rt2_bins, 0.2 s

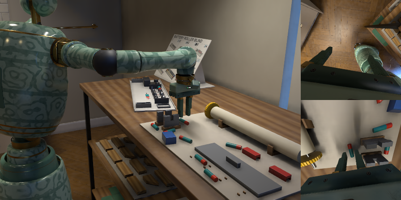R 255 -693 50, 0 0 -100, -92 40 0, 24. L 361 381 129, 0 0 -100, 0 -100 0, 110. Base. Camera -699 -1231 442, 77 56 -30, 59 -81 -1

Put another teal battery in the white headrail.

0 128 128 128 128 128 128 198 128 128 128 128 128 128 0 128 128 128
